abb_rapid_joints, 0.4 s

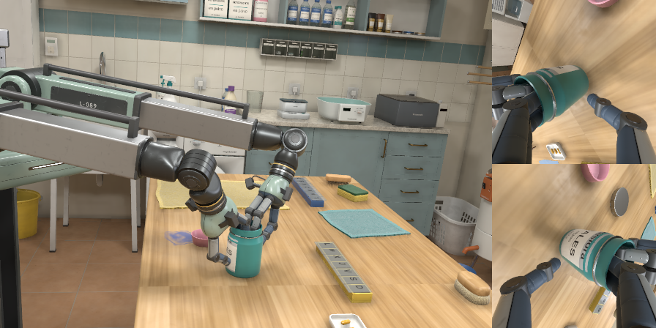R joints -27 84 255 31 -71 -70, 648 269 70, 0 55 -84, 0 84 55, 40, tips 0 -29 145, 12 29 147, -12 27 146. L joints 29 84 260 30 -100 -117, 647 361 72, 1 -55 -83, -1 83 -55, 39, tips 0 29 146, 12 -28 147, -12 -26 146. Torso joints 715. Camera 1208 -517 522, -55 79 -26, 81 59 8
T_ROB_R: MoveAbsJ [-26.9,84.1,254.7,31.4,-70.5,-70.3], vmax, fine, tool0;
T_ROB_R: g_MoveTo 39.5;
T_ROB_R: Set_thumb [0.0,-28.8,145.3];
T_ROB_R: Set_index [11.5,28.6,147.0];
T_ROB_R: Set_middle [-11.5,27.0,146.4];
T_ROB_L: MoveAbsJ [28.7,84.2,259.9,29.7,-99.6,-116.6], vmax, fine, tool0;
T_ROB_L: g_MoveTo 38.8;
T_ROB_L: Set_thumb [0.0,28.8,145.6];
T_ROB_L: Set_index [11.5,-28.1,147.0];
T_ROB_L: Set_middle [-11.5,-26.1,146.5];
Set_torso [715.0];

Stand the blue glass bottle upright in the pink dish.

T_ROB_R: MoveAbsJ [-27.6,84.2,258.4,31.0,-70.6,-70.1], vmax, fine, tool0;
T_ROB_R: g_MoveTo 54.6;
T_ROB_R: Set_index [11.5,28.8,147.0];
T_ROB_R: Set_middle [-11.5,56.4,146.4];
T_ROB_L: MoveAbsJ [27.9,84.2,257.7,29.3,-99.5,-116.8], vmax, fine, tool0;
T_ROB_L: g_MoveTo 52.9;
T_ROB_L: Set_thumb [0.0,29.1,145.7];
T_ROB_L: Set_index [11.5,-28.3,147.0];
T_ROB_L: Set_middle [-11.5,-54.7,147.5];
